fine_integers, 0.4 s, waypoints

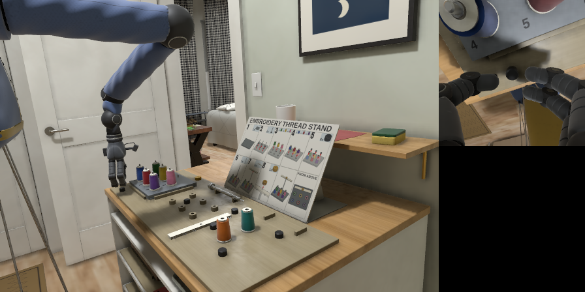R 457 144 42, -1 0 -100, -28 -96 1, 34, tips 0 -30 159, 15 27 160, -15 27 160. Camera 344 -1099 422, 40 89 -21, 90 -42 -8
45659,14359,4247,31039,-4442,-124,3412,0,-2957,15894,1517,2684,15955,-1517,2726,16037

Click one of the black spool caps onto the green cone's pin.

45759,14426,1841,31021,-4310,-28,3407,0,-2875,15922,1517,2714,15968,-1517,2740,16077
